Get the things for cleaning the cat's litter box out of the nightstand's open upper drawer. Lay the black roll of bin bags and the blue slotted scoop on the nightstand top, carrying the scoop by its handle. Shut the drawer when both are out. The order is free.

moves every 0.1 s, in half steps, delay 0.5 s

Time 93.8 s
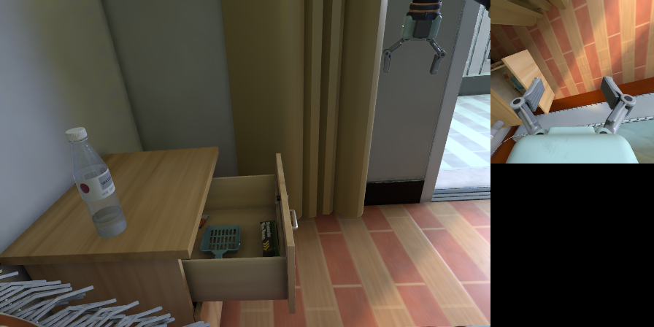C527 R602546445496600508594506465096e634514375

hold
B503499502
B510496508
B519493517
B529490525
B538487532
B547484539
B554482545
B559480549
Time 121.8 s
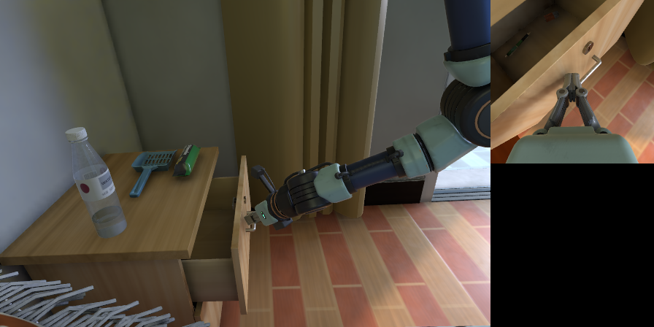C527 R485621404444564552571505570000e580543358

R454496499
R464496498
R476496497
hold
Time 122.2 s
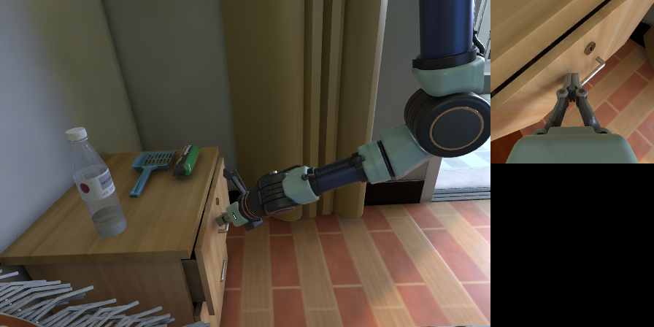C527 R471621404439563548567509573000e569546361

hold
R502484498500498502520
R526470497500498502540
R557462496500498502540
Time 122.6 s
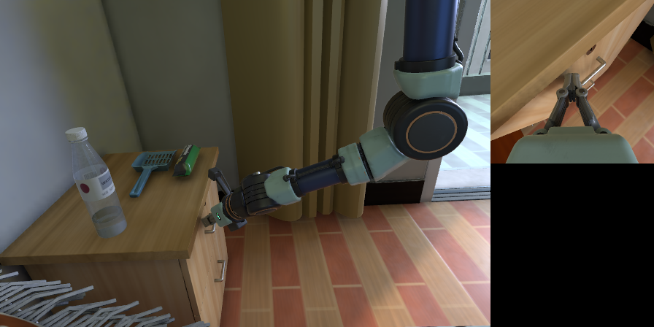C527 R465621404439562549567509573000e564547362

R579458498500498500540
R577460498502500500540
R561464499502500500540
R544472501502500500540
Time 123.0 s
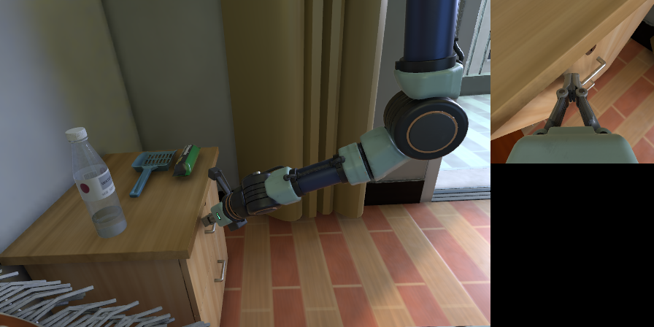C527 R465618404438562548567510574003e569546361

R536480502500500500533
R520488500
R506496501
hold
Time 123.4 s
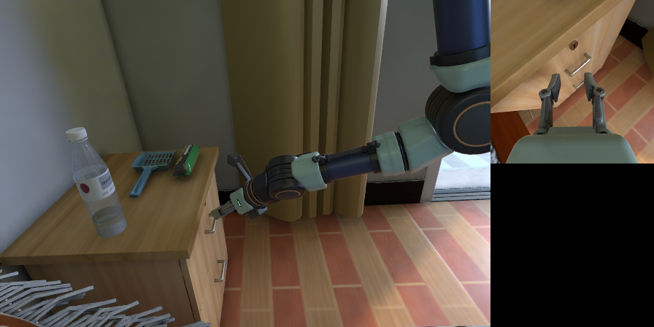C527 R480610403438562548566510574056e584541355

hold
R502500500
hold
hold
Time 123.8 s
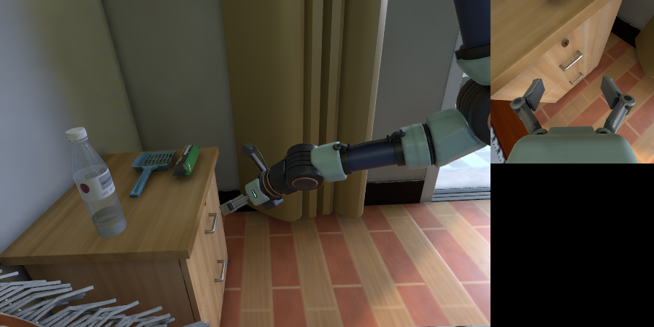C527 R486606403437562547566510574096e588539352

hold
hold
hold
hold
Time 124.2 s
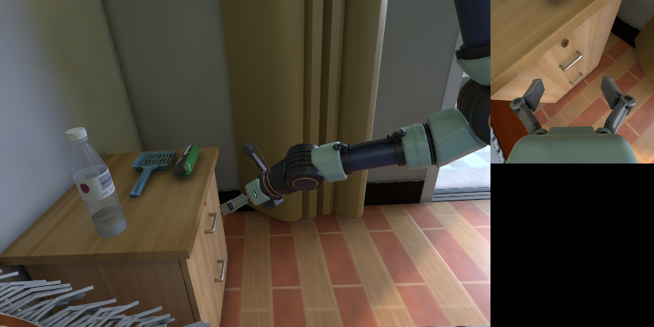C527 R486606403437562548566510574096e588539352

hold
hold
hold
hold
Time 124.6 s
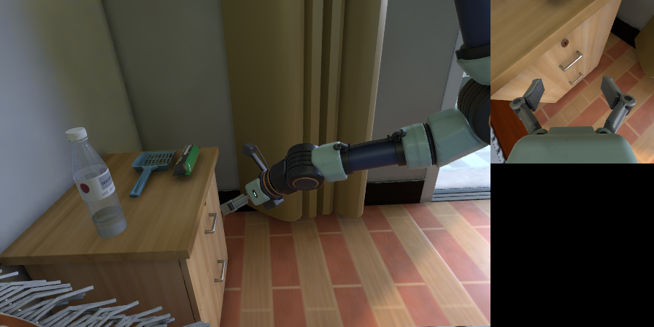C527 R486606403437562548566510574096e588539352

hold
hold
hold
hold
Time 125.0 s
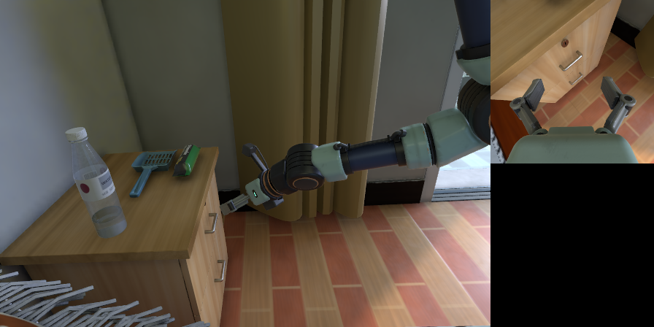C527 R486606403437562548566510574096e588539352

done
